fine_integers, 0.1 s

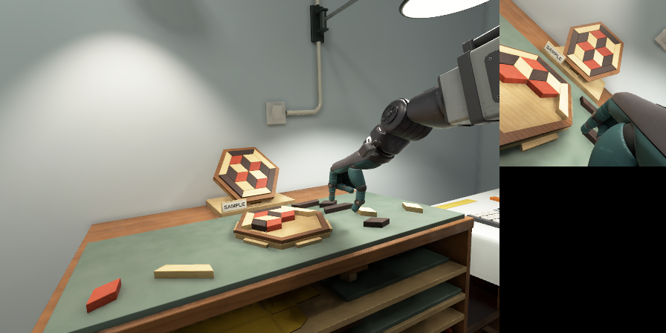R 643 -169 902, 15 -1 -99, 99 -9 15, 31, tips 15 13 122, 15 82 123, 6 36 87, -9 31 78, -19 32 71. Base. Camera 269 353 1077, 82 -56 -13, -57 -82 -6
64265,-16893,90230,22393,20417,1517,3097,1487,1325,12244,1526,8212,12304,639,3631,8675,-873,3150,7837,-1863,3188,7063,0,0,0

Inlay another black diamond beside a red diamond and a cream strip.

60925,-20155,89549,21697,21778,1048,3093,1485,1322,12243,1492,8258,12307,638,3630,8682,-913,3175,7819,-1824,3200,7094,-23,-14,1
